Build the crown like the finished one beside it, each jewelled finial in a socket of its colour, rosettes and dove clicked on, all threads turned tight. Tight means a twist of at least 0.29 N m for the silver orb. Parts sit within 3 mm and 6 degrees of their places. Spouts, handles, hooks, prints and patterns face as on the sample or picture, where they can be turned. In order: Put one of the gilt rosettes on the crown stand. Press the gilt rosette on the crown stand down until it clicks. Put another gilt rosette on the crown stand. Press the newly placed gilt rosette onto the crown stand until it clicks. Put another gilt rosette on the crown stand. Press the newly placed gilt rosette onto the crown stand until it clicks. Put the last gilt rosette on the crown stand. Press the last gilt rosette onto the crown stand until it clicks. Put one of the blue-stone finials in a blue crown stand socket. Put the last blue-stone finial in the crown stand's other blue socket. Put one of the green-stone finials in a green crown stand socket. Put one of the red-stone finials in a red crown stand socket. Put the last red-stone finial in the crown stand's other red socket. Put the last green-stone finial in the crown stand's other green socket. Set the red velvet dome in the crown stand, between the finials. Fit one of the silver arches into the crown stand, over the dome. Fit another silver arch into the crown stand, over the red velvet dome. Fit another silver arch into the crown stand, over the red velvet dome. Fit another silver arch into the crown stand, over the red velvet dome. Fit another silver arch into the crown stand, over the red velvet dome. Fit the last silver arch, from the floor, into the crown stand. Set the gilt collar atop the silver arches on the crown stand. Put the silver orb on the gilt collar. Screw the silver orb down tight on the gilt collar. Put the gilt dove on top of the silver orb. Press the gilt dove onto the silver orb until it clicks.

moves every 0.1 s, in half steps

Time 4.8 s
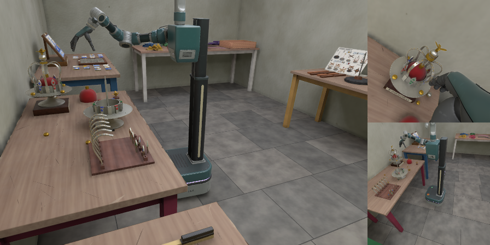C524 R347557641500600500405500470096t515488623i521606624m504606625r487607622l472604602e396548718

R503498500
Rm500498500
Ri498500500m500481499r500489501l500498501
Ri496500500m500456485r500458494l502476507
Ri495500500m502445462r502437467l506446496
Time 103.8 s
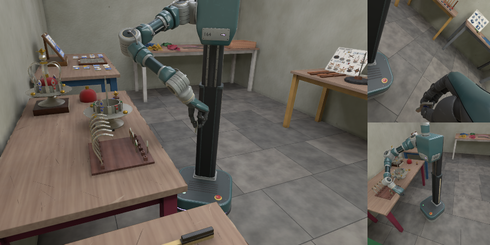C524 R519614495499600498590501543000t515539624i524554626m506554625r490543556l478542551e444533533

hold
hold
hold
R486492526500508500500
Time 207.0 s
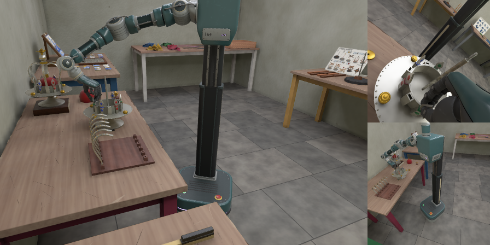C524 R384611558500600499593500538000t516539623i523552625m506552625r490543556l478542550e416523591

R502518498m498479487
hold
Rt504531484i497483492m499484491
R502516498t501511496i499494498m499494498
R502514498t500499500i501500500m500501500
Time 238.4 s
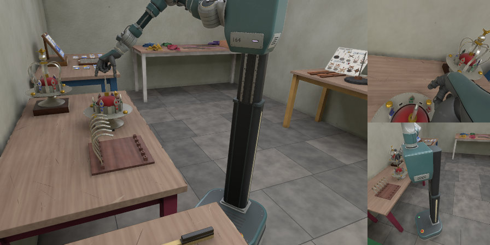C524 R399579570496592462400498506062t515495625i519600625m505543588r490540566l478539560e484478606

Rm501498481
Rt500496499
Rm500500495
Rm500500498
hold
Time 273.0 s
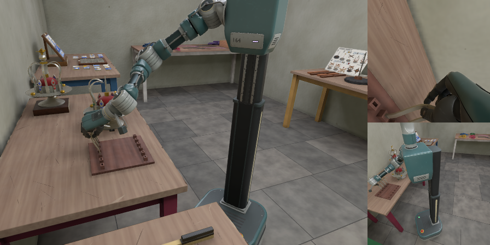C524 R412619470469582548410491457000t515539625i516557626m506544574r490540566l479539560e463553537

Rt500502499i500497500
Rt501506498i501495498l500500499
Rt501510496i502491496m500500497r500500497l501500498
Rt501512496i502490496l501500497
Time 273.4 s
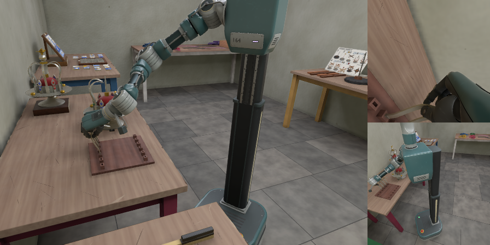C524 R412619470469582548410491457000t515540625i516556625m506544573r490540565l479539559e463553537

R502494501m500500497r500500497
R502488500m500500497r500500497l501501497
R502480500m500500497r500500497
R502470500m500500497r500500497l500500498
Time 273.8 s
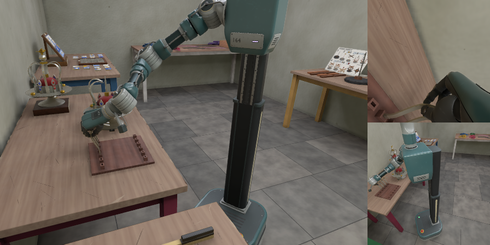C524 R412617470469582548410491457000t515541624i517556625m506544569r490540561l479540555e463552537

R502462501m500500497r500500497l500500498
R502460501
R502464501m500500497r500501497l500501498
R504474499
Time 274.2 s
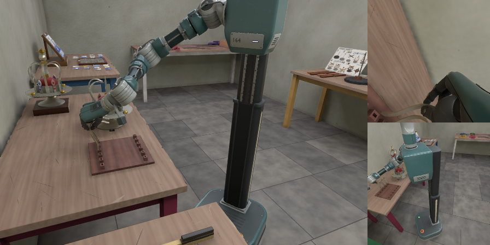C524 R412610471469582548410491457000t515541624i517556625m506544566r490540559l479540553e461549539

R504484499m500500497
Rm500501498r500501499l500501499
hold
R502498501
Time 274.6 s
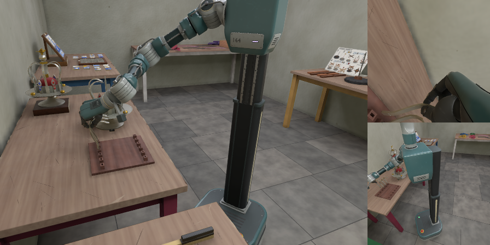C524 R412607470469582548410491457000t515541624i517556625m506545563r490542556l478541551e461549539

Ri501490496r499502499
R503482503
R501454506500498500500
R498422509500496500500
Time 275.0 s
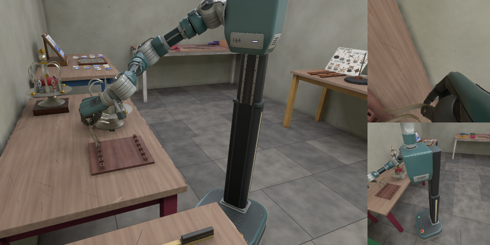C524 R412603471469582548410491457000t515541624i516556625m506545563r490543556l478541551e460547541

R496400509500496500500
R492394517500494500500e477450531
R486404528500488500500e477442547
R478422545500478500500
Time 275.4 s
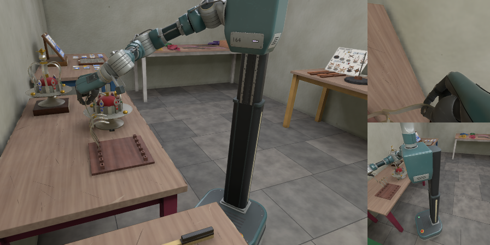C524 R409582475466582545413490451000t515541624i516556625m506545563r490543556l478541551e455537549

R472448561502468500500
R469470572502458500500
R470490576500452500500
R474500577500450500500
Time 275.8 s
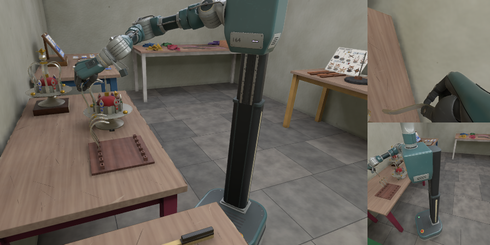C524 R401575489453582534431491428000t515541624i516556625m506545563r490543556l478541551e455519571

R481504573500450500500
R487506569500452498500
R492508568500456498500
R498510565500458500500
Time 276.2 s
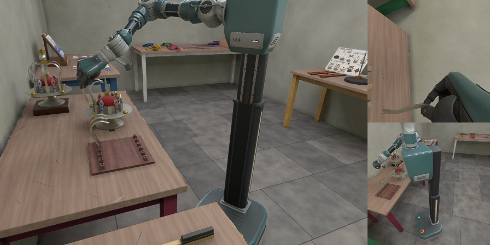C524 R397576504444582516461491409000t515541624i516556625m506545563r490543556l478541551e460496585

R503512561500460500500
R506512556500464498500
R508510549500470498500
R511508543500476498500
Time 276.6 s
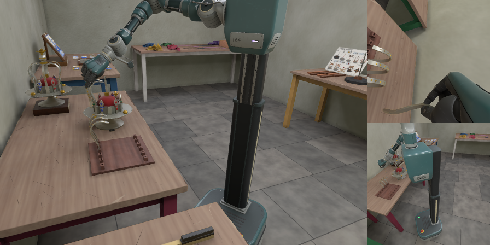C524 R397579515442581500487490401000t515541624i516556625m506545563r490543556l478541551e466489592

R513508536500478498500
R515510533502478500500
R518510537502476500500
R521512550500470498500
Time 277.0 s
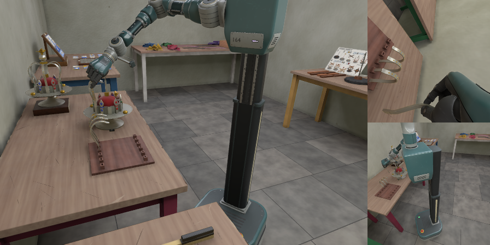C524 R399581523443582490504491400000t515541624i516556625m506545563r490543556l478541551e472495600

R528514561498462499500
R534514568498462500500e535534534
R538514569500466500500
R536512561500474500500
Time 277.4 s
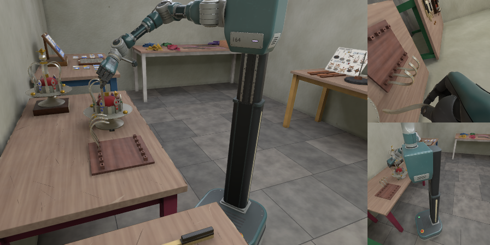C524 R406584537448582475531491405000t515541624i516556625m506545563r490543556l478541551e480501607

R528508546500482500500
R519506528
R510504516502496500500
hold
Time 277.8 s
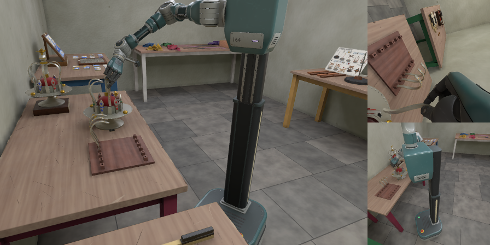C524 R410586544450581471539491408000t515541624i516556625m506545563r490543556l478541551e484502610

R502498500
hold
hold
hold
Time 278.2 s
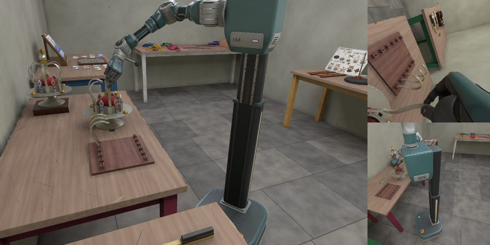C524 R410586545450582471539491409000t515541624i516556625m506545563r490543556l478541551e483502609

hold
R501498496
hold
hold
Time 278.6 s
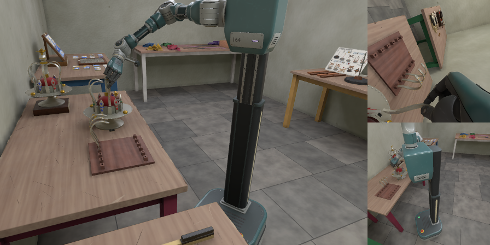C524 R410586544450582471539491408000t515541624i516556625m506545563r490543556l478541551e483502609

hold
R501498498504500501500
R499496496507502502500
R497496497507502504500
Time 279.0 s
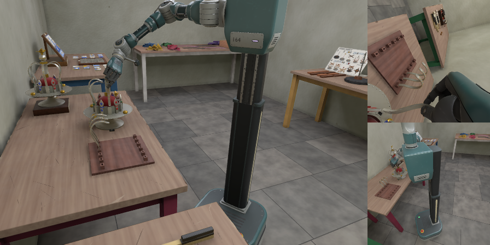C524 R410586544450582473539494408000t515541624i516556625m506545563r490543556l478541551e483500609

R498496499507502504500
hold
hold
hold
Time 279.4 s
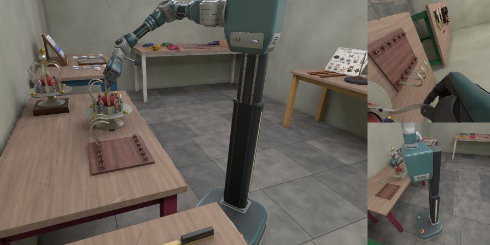C524 R409586544448582476538497408000t515541624i516556625m506545563r490543556l478541551e483499609

R502500500500498500500
R502504500
R502506500500498500500
R502506500
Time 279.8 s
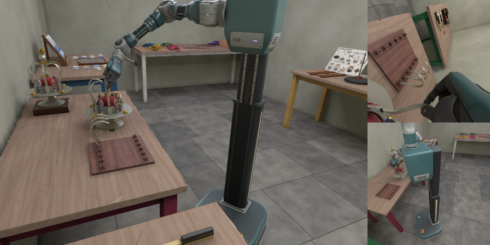C524 R409587544448582475539497408000t515541624i516556625m506545563r490543556l478541551e482500608

hold
Rt500511496
hold
hold
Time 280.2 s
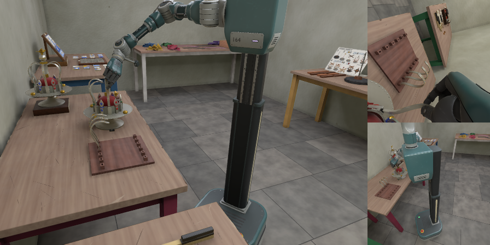C524 R409587544448582475539497408000t515541624i516556625m506545563r490543556l478541551e482500608

R502500500
hold
R502500500
R502502500502500501500
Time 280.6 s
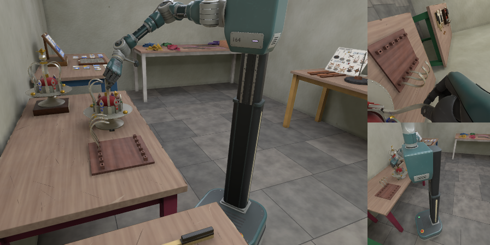C524 R409588544448582475539497408000t515541624i516556625m506545563r490543556l478541551e482500608

R502504500
R503504497500500500500
R503504497
R502504500
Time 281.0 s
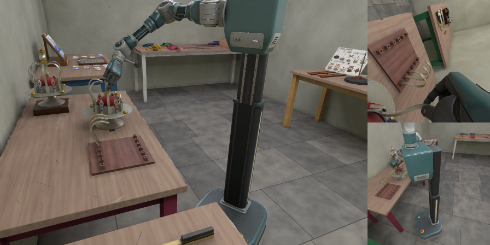C524 R409589544448582475539497408000t515541624i516556625m506545563r490543556l478541551e481501608

R502504500
R499500496
R499498496
R501502498
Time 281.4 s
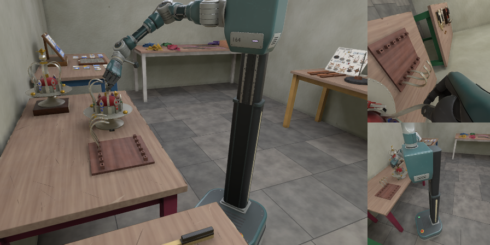C524 R408590544448582476539498408000t514541624i516556625m506545563r490543556l478541551e481501608

R503504497
hold
hold
hold
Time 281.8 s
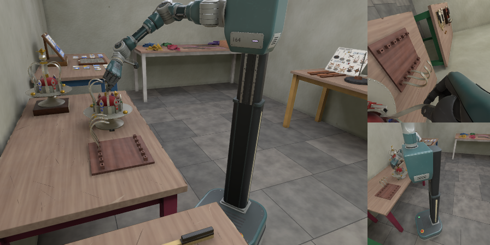C524 R408590544448582476539498408000t514541624i516556625m506545563r490543556l478541551e481501607

R502486500
R502478500
R504484499
hold
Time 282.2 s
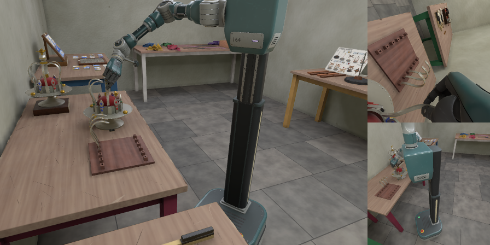C524 R409588544448582475539497408000t514541624i516556625m506545563r490543556l478541551e481500608

hold
hold
R502498500496504499500
R504498501493506498500
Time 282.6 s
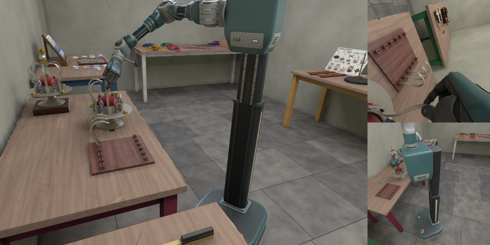C524 R408588544448582475538495408000t515541624i516556625m506545563r490543556l478541551e482500608

R504498501491508498500
R504500501491508498500
hold
hold
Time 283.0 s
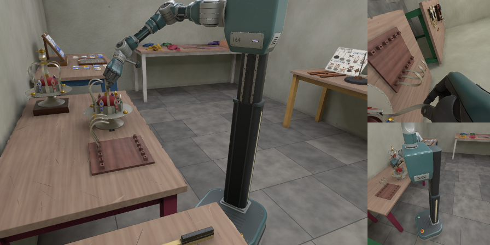C524 R409588544448581473534491406000t514541624i516556625m506545563r490543556l478541551e483502609

R502498500500500500500
hold
hold
R503498497498500500500
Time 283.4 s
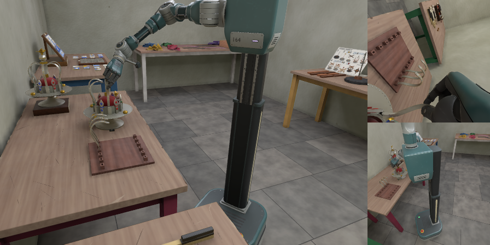C524 R409588545448581473534490406000t514541624i516556625m506545563r490543556l478541551e483502609

R503498497498498499500
R502500500
R502502500
R503504497
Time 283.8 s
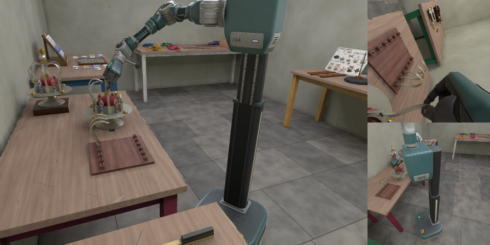C524 R409588544449581472535489407000t514541624i516556625m506545563r490543556l478541551e483503609

R504504499
R502504500
R502504500
R502498500
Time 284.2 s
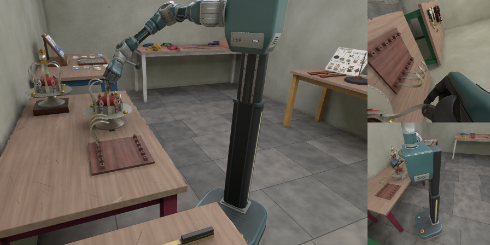C524 R409589544449581471535489407000t514541624i516556625m506545563r490543556l478541551e483503609

hold
hold
Rt503510497i502490497
hold
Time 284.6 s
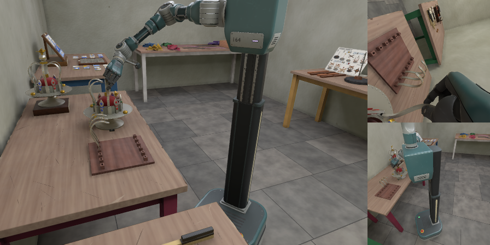C524 R409589544449581472535489407000t514541624i516556625m506545563r490543556l478541551e483503609

hold
R501502498
R501506498
hold
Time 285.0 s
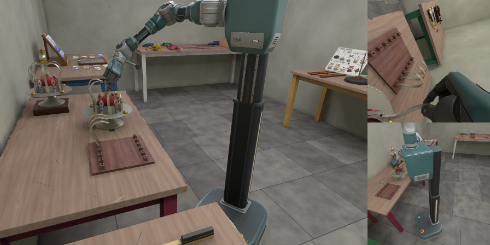C524 R409589544449581471535489407000t515542624i517556626m506545563r490543556l478541551e483503609

hold
hold
R500494500
R502488500
hold
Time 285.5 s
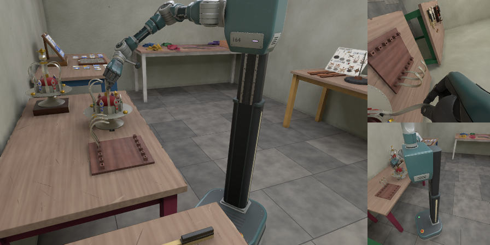C524 R409588544449581472535489407000t516541624i517556626m506545563r490543556l478541551e483503609

R504494499
hold
hold
R501498498
R501500498504496501500
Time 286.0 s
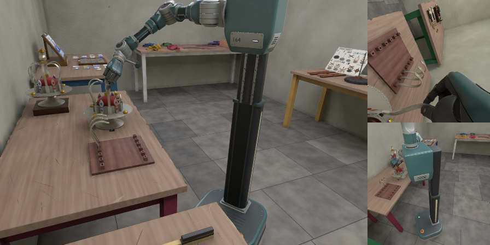C524 R409588544449581472535489407000t516541624i517556626m506545563r490543556l478541551e483502609

R501500498509492502500
R500502498507494502500
R501504498
R501502498
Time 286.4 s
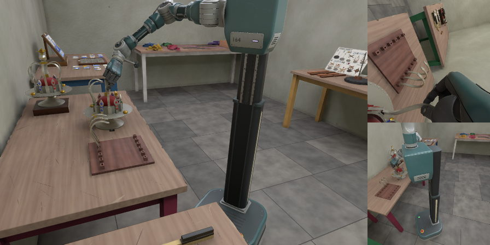C524 R409589544449582473538493408000t516541624i517556626m506545563r490543556l478541551e482501608

R502502500
R502504500
R504504499
R501502498
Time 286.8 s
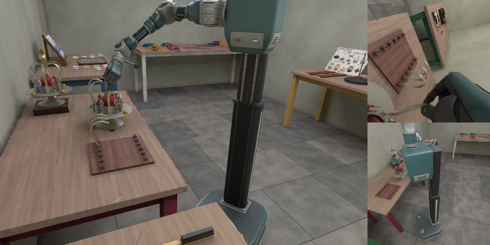C524 R409589544449582473538493408000t516541624i517556626m506545563r490543556l478541551e481502608

R500500498
R501498498
R502498500
R502498500
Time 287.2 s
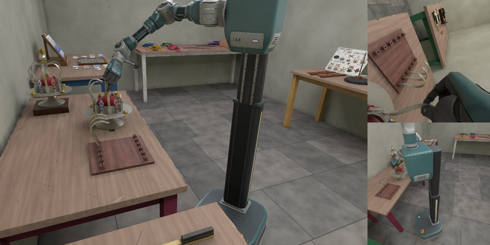C524 R409589544449582473538493408000t515541624i517556626m506545563r490543556l478541551e481502608

hold
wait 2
R501504498t502514495i502485494r500500501
R502512500t504527487i505472486m500499502r500499502l501500501
R500516502t506540476i508461474m500500501r500499501
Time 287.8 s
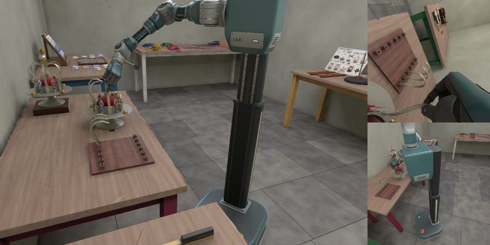C524 R409591544449582473538493408000t515543624i516556625m506544564r490543557l478541552e481502607

R500518502t507541474i509459472
R501520504m500501499r500501499l500500499
R501522506
R501520506t508538476i510458471m500500499
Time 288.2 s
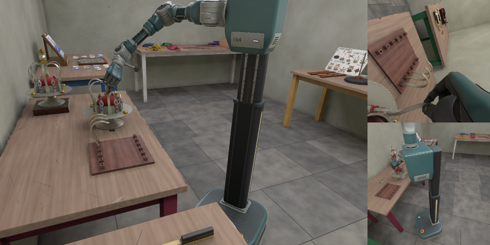C524 R409594544449582472538493408000t514545623i516557625m506545563r490543556l478541551e480504607

R501520504r500500499
R501514504
hold
R501508504
hold
Rt506528484i508465480
Rt502510496i502487495
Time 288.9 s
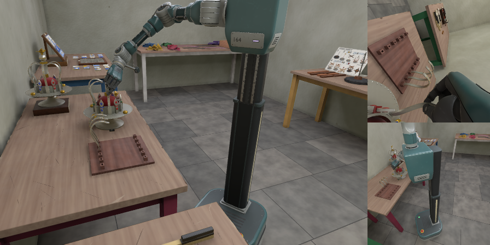C524 R409595544449582472539493408000t514545623i516558625m506545563r490543556l478541551e479505606

R500506502t500499500i500501500
Ri500501500
R500502498t501498500i500501500
R503496495t501498500i500501500
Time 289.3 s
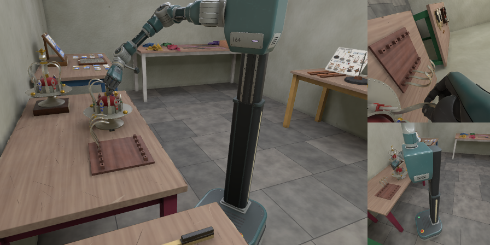C524 R408596545449582473538493408000t514543623i516560626m506545563r490543556l478541551e479505606

R505492495t500492500i499505499m500500502r500499501l500499501
R506490499t500487500i499506499m500501504r500499502l501498503
R508488500t500490501i499504500m500499506r500498506l501498505
R513480501t501494501i500500501m500497506r500499504
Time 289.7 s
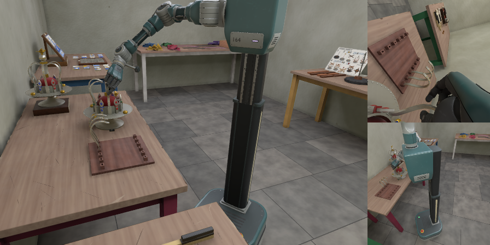C524 R409594544449582473538493408009t514531624i515566625m506544568r490541560l479539555e480504607

R515468500i500498500m500498505r500497504
R517456494500506500500m500500505r500498503l500500502
R516448483500512500500r500499503
R513452464500520500500l500500502
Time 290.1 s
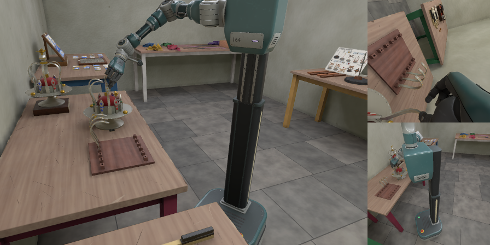C524 R412585543448582477532494406010t516528625i515564625m507543573r490539564l478539557e484498610

R507462447500528500500r500501502
R502480434500536500500l501500502
R498498426500542502500
R497510424500546502500l500500501
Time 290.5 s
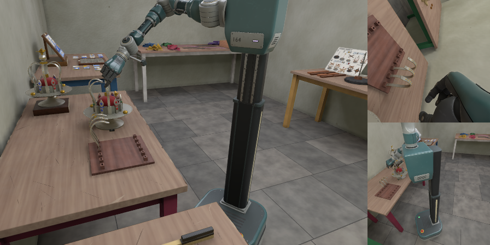C524 R413581530444582490509493401009t515530624i515564625m507544574r490540565l479539559e481492607

R498516426500548502500r500500501
R496518429500548502500
R496520429499548502500
R498522426499550502500
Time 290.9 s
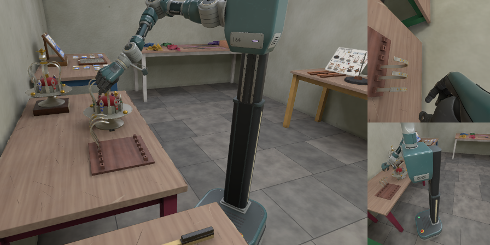C524 R412587514444582512468493405009t515530624i515564625m507544574r490540566l478539560e468495595

R495522423500554502500
R496526419500556502500
R494528413501558504500
R492528411501558504500
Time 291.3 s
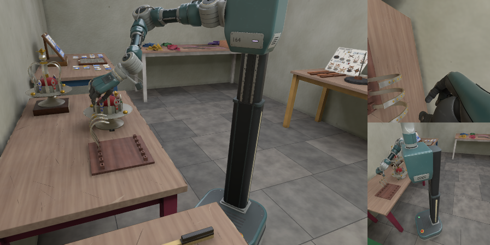C524 R411593496454582534432493427008t515530624i515564625m507544574r490540566l478539560e455510574

R492528411500556502500
R493530417500548502500
R496534427500538502500
R499542447500524502500
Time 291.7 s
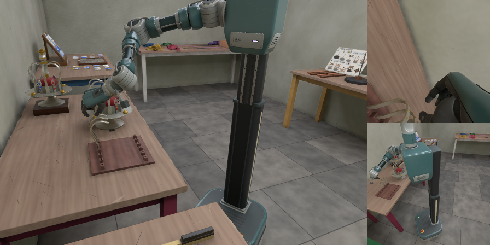C524 R410600479468582548412493453008t515530624i515564625m507544574r490540566l478539560e450523547

R499546465500514502500
R499544482
R502538491
R501528498
